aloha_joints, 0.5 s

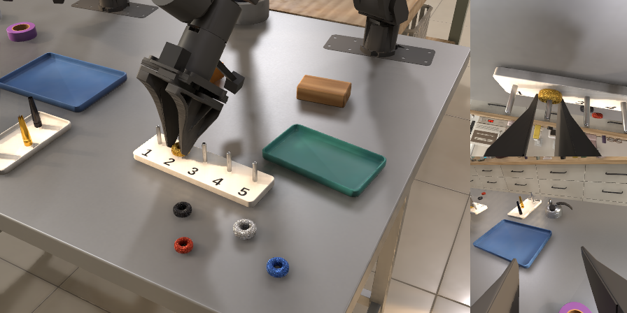R joints -63 -22 160 34 18 93, 281 -346 124, 87 40 -30, 44 -89 9, 75. L joints 22 23 106 9 94 6, 509 124 28, 65 -18 -74, 26 97 -1, 25. Camera 1031 459 460, -72 -35 -60, -42 91 -3
[0.391, 0.404, 1.853, 0.152, 1.648, 0.103, 0.33, -1.099, -0.384, 2.800, 0.592, 0.307, 1.618, 1.00]

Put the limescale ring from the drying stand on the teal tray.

[0.390, 0.371, 1.783, 0.282, 1.646, 0.103, 0.20, -1.099, -0.384, 2.800, 0.592, 0.307, 1.618, 1.00]
